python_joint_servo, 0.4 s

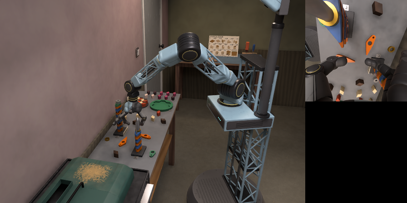R joints -35 47 -51 109 54 49 -30, 701 -15 138, 4 5 -100, 97 -26 3, 47, tips 0 -36 158, 30 124 157, 0 34 160, -30 125 157. Torso joints 556. Base. Camera 709 1482 1017, -8 -90 -43, -99 10 -2
arm.servo_j([-0.608, 0.825, -0.888, 1.894, 0.937, 0.859, -0.524])
arm.gripper.move(0.047)
arm.move_thumb(0.000, -0.036, 0.158)
arm.move_index(0.030, 0.124, 0.157)
arm.move_middle(0.000, 0.034, 0.160)
arm.move_ring(-0.030, 0.125, 0.157)
torso.move(0.556)
base.move(0.000, 0.000, 0.000)

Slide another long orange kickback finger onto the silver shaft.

arm.servo_j([-0.523, 1.005, -0.825, 1.717, 0.998, 0.859, -0.438])
arm.move_thumb(0.000, -0.037, 0.158)
arm.move_index(0.030, 0.124, 0.158)
arm.move_ring(-0.030, 0.124, 0.157)
base.move(0.000, 0.000, -0.001)
